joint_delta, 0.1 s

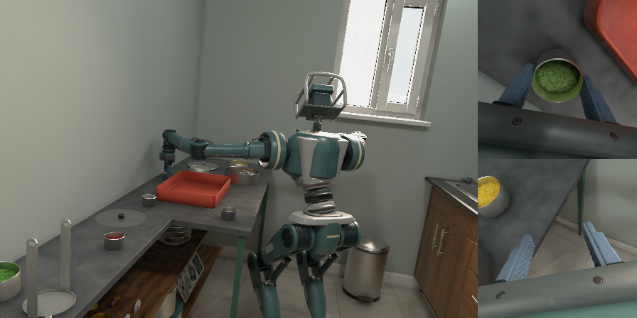R joints 98 46 -91 129 -133 78 80, 495 -122 159, 76 10 -64, 14 -99 1, 64. L joints 72 68 -64 57 -101 94 -102, 463 598 35, 0 0 -100, -100 -2 0, 59. Torso joints 244. Base. Camera -1479 960 545, 91 -36 -20, -34 -93 10

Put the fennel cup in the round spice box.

L506500501501498507500492 B500500500
